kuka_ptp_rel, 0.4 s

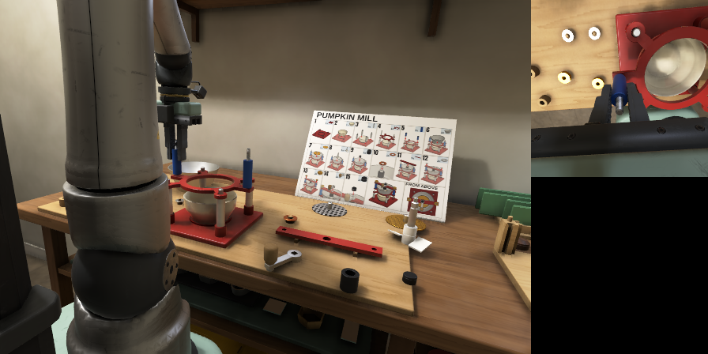R joints -19 -3 10 114 1 69 28, 360 183 974, 0 0 -100, 1 -100 0, 19. Torso joints 358. Base. Camera -199 -274 1117, 89 37 -26, 39 -92 5

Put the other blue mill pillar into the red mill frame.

PTP_REL {A1 -0.01, A2 0.11, A3 0.01, A4 0.38, A5 -0.02, A6 -0.49, A7 0.02}
GRIP(33.8)
